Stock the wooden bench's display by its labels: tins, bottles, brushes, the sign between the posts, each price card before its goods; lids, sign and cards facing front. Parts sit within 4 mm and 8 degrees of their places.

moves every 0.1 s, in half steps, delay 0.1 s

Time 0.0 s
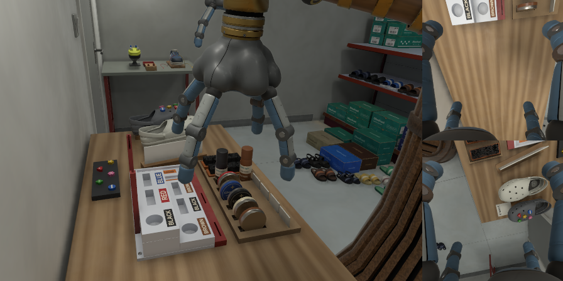C524 R508530526494600494425499566195t500390679i609500679m500609679r391500679e599483583 L508555369494600506558498582195t500610679i610500679m500390679r390500679e608499327

R503498500 L503498500
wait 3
Re492506500 Le493506498
Re490510501 Le492510497
Re489510502 Le490512495
R501496499e489508502 L501496499e490510495
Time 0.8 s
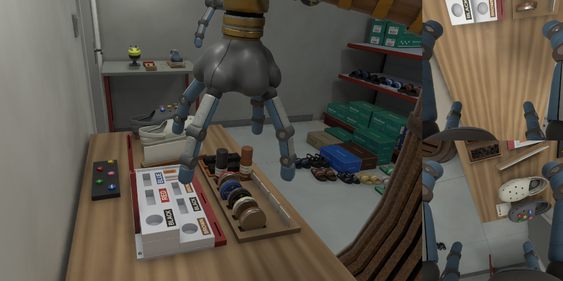C524 R508530526494600494424499566195t500390679i609500679m500609679r391500679e599484583 L508555369494600506558498582195t500610679i610500679m500390679r390500679e608501326

Re489510502 Le489512497
Re489512502 Le489514497
Re489514502 Le487516495
Re486514502 Le486518494
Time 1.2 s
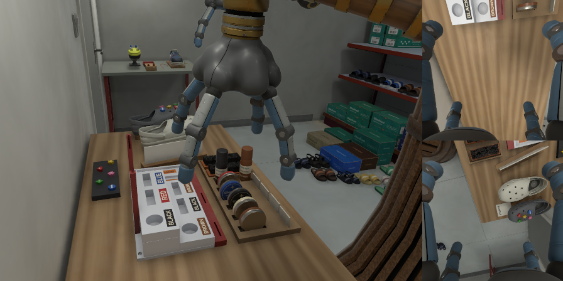C524 R508530525494600494424499566195t500390679i609500679m500609679r391500679e597487584 L508555369494600507558498582195t500610679i610500679m500390679r390500679e607504325

Re484516504 Le486520494
Re484518504 Le486520494
Re483518502 Le485522492
R503496500e481520504 Le485524492
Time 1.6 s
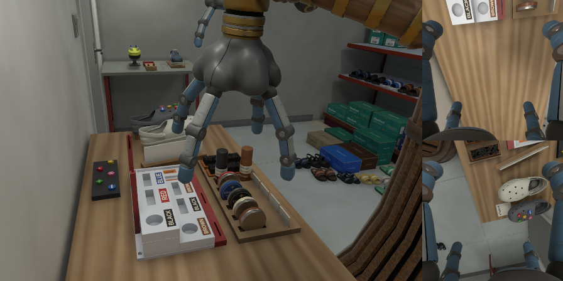C524 R508530526494600494424499566195t500390679i609500679m500609679r391500679e595491585 L508555369494600506558498582195t500610679i610500679m500390679r390500679e606509324

Re481520504 Le483524494
Re481520504 Le482524492
Re480520505 Le482524492
Re479520504 Le480526494
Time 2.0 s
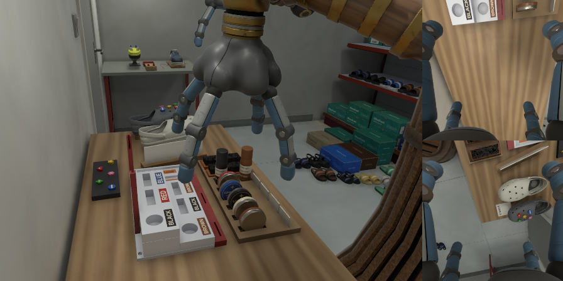C524 R508529526494600494424499566195t500390679i609500679m500609679r391500679e593496586 L508555369494600506558498582195t500610679i610500679m500390679r390500679e603514322

Re479520504 Le480526494
Re480522502 Le479524492
Re480520502 Le479524492
Re479520504 Le480524494
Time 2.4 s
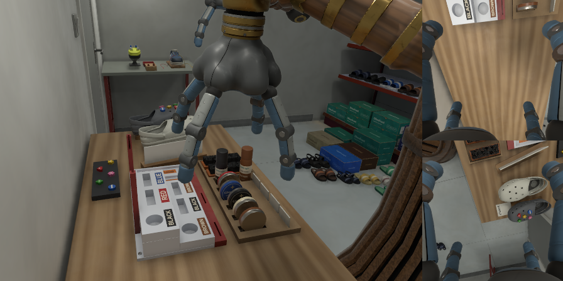C524 R508530526494600494424499566195t500390679i609500679m500609679r391500679e589501588 L508555369494600506558498582195t500610679i610500679m500390679r390500679e600520321

Re479520504 Le479524492
Re479520504 Le478524494
Re479518504 Le478524494
Re479514504 Le478520491
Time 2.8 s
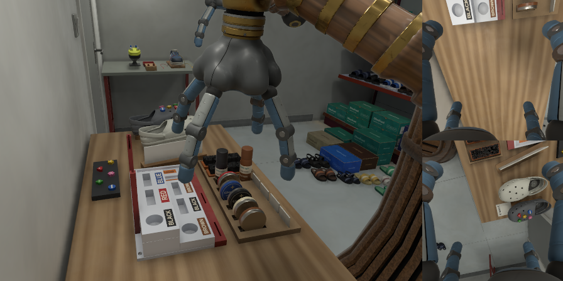C524 R508530526494600494424499566195t500390679i609500679m500609679r391500679e586505589 L508555369494600506558498582195t500610679i610500679m500390679r390500679e596526319

Re480508508 Le478514485
Re480504511 Le477508481
Re483504511 Le477506478
Re483504511 Le478504477
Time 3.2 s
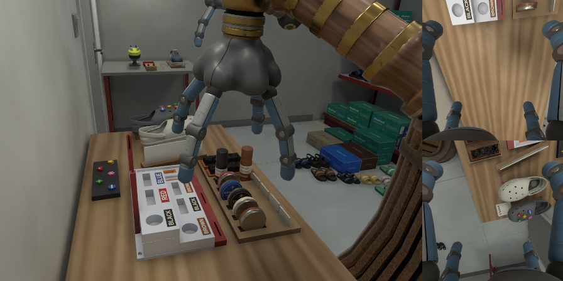C524 R508529526494600494425499566195t500390679i609500679m500609679r391500679e582508591 L508555369494600506558498582195t500610679i610500679m500390679r390500679e592530316

Re481502509 Le478502477
Re483502508 Le478502479
Re484504507 Le481504482
Re484504507 Le481504485
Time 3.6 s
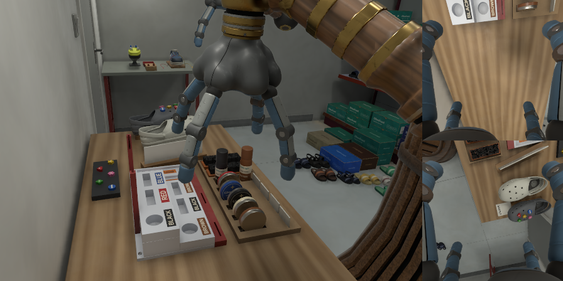C524 R508529526494600494424499566195t500390679i609500679m500609679r391500679e579508593 L508555369494600506558498582195t500610679i610500679m500390679r390500679e588531310

Re486504505 Le481504485
Re487502507 Le481502485
Re486502505 Le481502485
Re486504505 Le482504487
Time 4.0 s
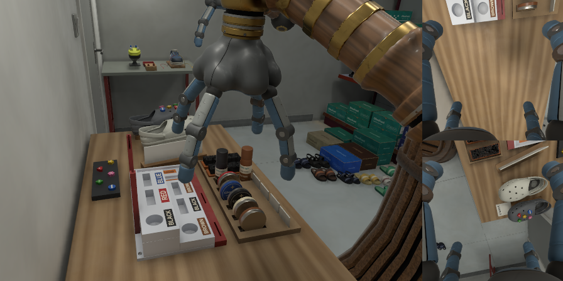C524 R508529526494600494424499566195t500390679i609500679m500609679r391500679e576509595 L508555369494600506558498582195t500610679i610500679m500390679r390500679e585532307

Re487506504 Le482506490
Re487506501 Le483506491
Re489506502 L503500500e483504491
R501500499e489504502 Le483504491
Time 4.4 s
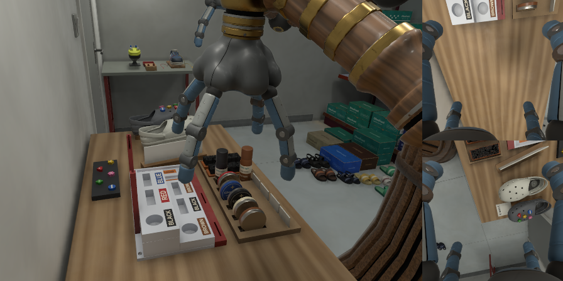C524 R508529526494600494424499566195t500390679i609500679m500609679r391500679e574510596 L508555369494600506558498582195t500610679i610500679m500390679r390500679e582533304

Re490504501 Le486504494
Re492504500 Le487504495
Re494504500 Le490502495
Re494504500 Le492502497
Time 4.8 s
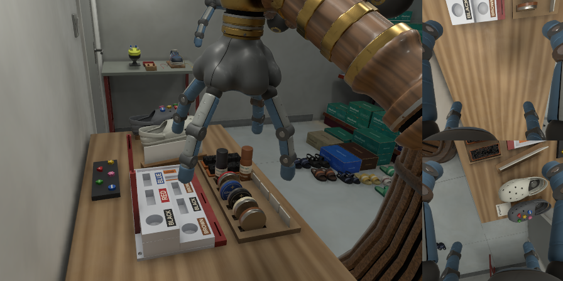C524 R508530525494600494424499566195t500390679i609500679m500609679r391500679e573511597 L508555369494600506558498582195t500610679i610500679m500390679r390500679e579534302

Re494502500 Le492502497
R503500500
R503500500e496504498 Le493502498
hold
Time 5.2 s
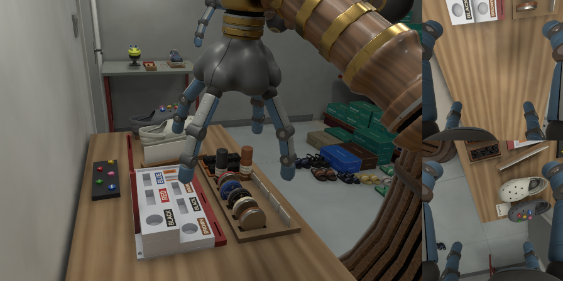C524 R508530526494600494424499566195t500390679i609500679m500609679r391500679e572511598 L508555369494600507558498582195t500610679i610500679m500390679r390500679e578535301

Re496504498 Le494504500
L501500499
hold
hold
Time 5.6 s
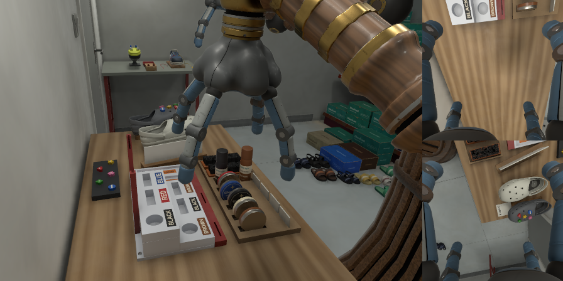C524 R508530525494600494424499566195t500390679i609500679m500609679r391500679e572511598 L508555369494600507558498582195t500610679i610500679m500390679r390500679e577535300

hold
R502500514503500503500e515482513 L507504507499504501500t500498500i498500500m500502500r502500500e499492496
R502500531505500509500e536458529 L511510517497510506500t500492500i492500500m500508500r508500500e503488492
R505498558509500516500e566432547 L519518529497518511500t500488500i488500500m500512500r512500500e510482485
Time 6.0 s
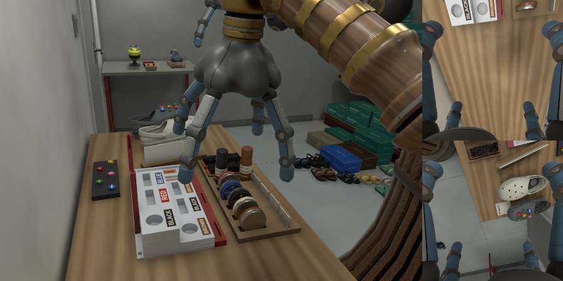C524 R508530528492600496425497566195t500390679i609500679m500609679r391500679e573510599 L508556370494600506560499580195t500608679i608500679m500392679r392500679e578534300

R507496581513502520500e593412555 L523526539495524515500t500489500i489500500m500511500r511500500e512478483
R508498596516502523500e607412553 L524530543494528520500t500492500i489500500m500511500r511500500e515466478
R504500601518500525500e602450542 L525532545494528522500t500495500i489500500m500511500r511500500e516460476
R503500593515500525500e583494530 L525534545494528522500t500495500i489500500m500511500r511500500e510480488
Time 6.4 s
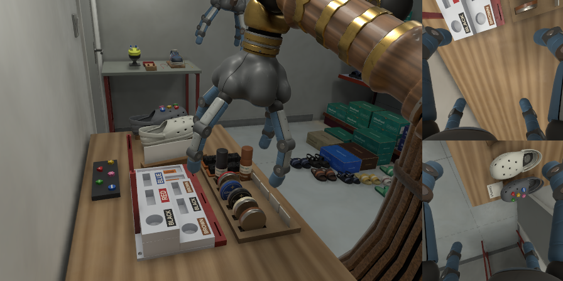C524 R508530546477597507427478565195t500390679i609500679m500609679r391500679e593492610 L512562378482598503573511568169t500595679i594500679m500406679r406500679e581528296

R502500578513502520500e567514522 L524536546494530520500t500494500i489500500m500511500r511500500e506506497
R501500557511502515500e545512513 L525538548494532517500t500493500i489500500m500511500r511500500e501516504
R502498534505500509500 L527538549492532515500t500492500i489500500m500511500r511500500
R502498511503500506500 L527538552491532511500t500492500i488500500m500511500r511500500
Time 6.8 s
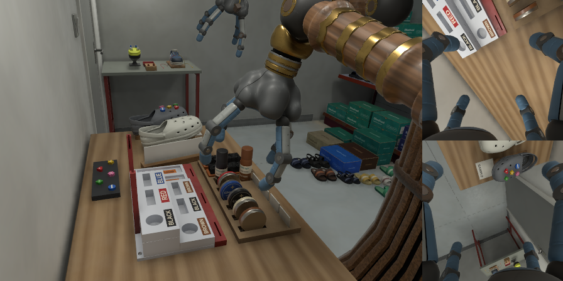C524 R507530562464592515431463562195t500390679i609500679m500609679r391500679e609492616 L517570389468595503584526548148t500587679i580500679m500420679r420500679e582527294

R503498500 L528540553490534504500t500491500i488500500m500512500r512500500
R503498497 L528542556490534501500t500491500i488500500m500512500r512500500
L527542555487534501500t500491500i488500500m500512500r512500500e458500528
L528540553487534501500t500491500i495500500m500505500r505500500e454494535
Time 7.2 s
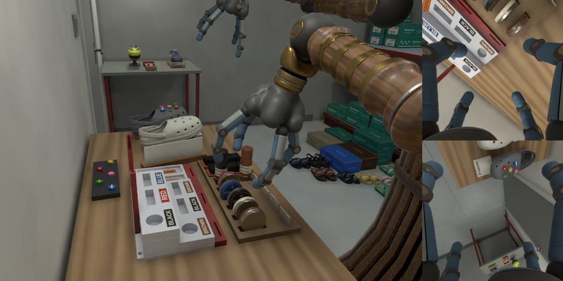C524 R507530563463591516432461562195t500390679i609500679m500609679r391500679e611493616 L522579402466594504592533523123t500576679i566500679m500433679r433500679e576530299

L529540555487534501500t500490500i495500500m500505500r505500500e454496535
L528540553486534500500t500488500
L527538552484532498500t500497499i493500499m500507499r507500499
L527536552482530498500t500487497i477500494m500523494r523500494
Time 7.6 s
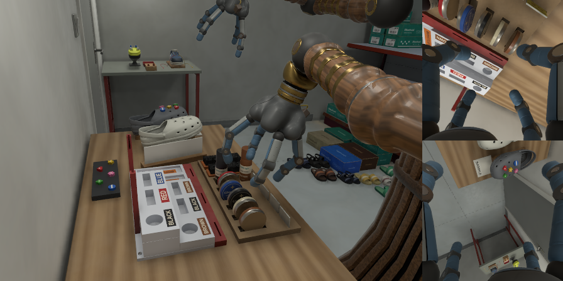C524 R507530563463591516432461562195t500390679i609500679m500609679r391500679e611493616 L528588414466594502594534494105t500563679i561500679m500439679r439500679e565529307

L525536550479528501500t500497500i501500500m500500499r500500499
L524536549477528502500i506500501m500494501r494500501
L524536549477528502500m500488503r488500503e436490584
L523532545480526505500
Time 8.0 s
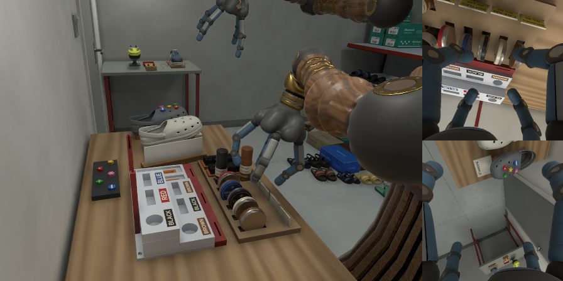C524 R507530563463591516432461562195t500390679i609500679m500609679r391500679e611493616 L533597425465594494589531468097t500559679i557500678m500443678r443500678e551528323

L521528537483522505500
L519520526489516502500
L511512515493510501500
L505506506
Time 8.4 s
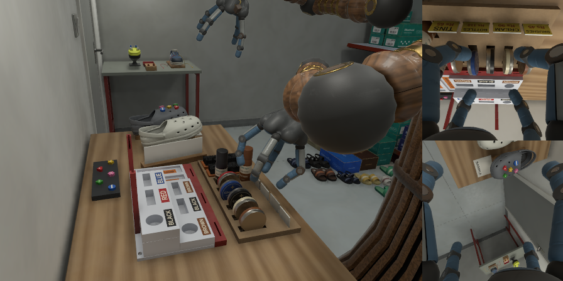C524 R507530563463591516432461562195t500390679i609500679m500609679r391500679e611493616 L536602433461591488582529451100t500560679i560500679m500441679r441500679e542528339

hold
hold
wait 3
R504496496 L503498497
hold
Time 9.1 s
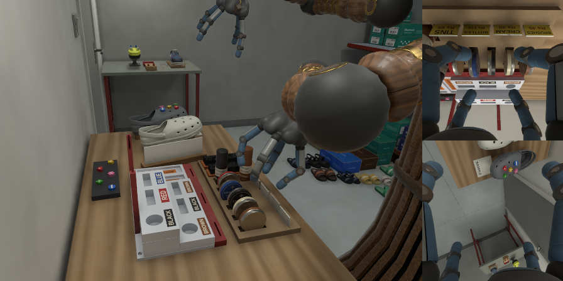C524 R507530563463591516432461562195t500390679i609500679m500609679r391500679e611493616 L537603433461591488582529451100t500560679i560500679m500441679r441500679e541528341

L503498497
hold
hold
Lt500494500i495500500m500506500r506500500
L500500500501502499500t500489500i489500500m500511500r511500500
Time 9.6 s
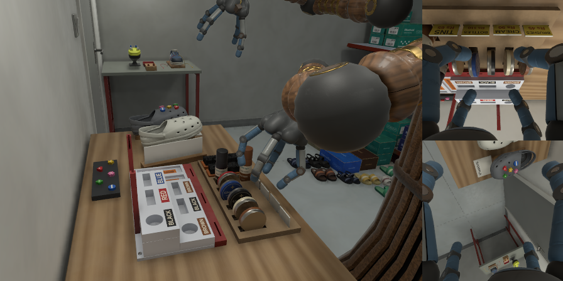C524 R508530563463591516432461562195t500390679i609500679m500609679r391500679e611493616 L537603433461591488582529451099t500560679i560500679m500441679r441500679e541528341

L496500501502502496500t500488500i488500500m500512500r512500500
L493500501502500496500t500488500i488500500m500512500r512500500
L490502501503500494500t500488500i488500500m500512500r512500500
L489502502503500492500t500488500i488500500m500512500r512500500
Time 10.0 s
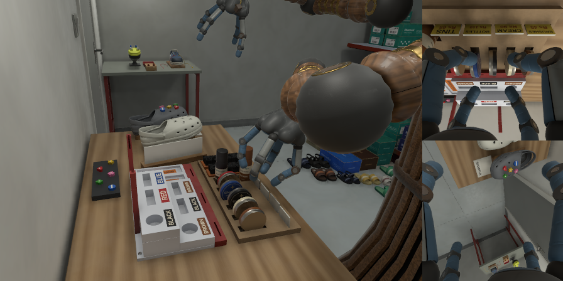C524 R507530563463591516432461562195t500390679i609500679m500609679r391500679e611493616 L535603434463592489582527450071t500545679i546500679m500454679r454500679e541528340

L484504504503500489500t500488500i488500500m500513500r512500500
L481504504503500489500t500494500i493500500m500506500r506500500e502496493
L477506505503500489500t500495500i495500500m500506500r506500500e500496494
L476504506505500487500t500497498i496500498m500505498r505500498e503500494
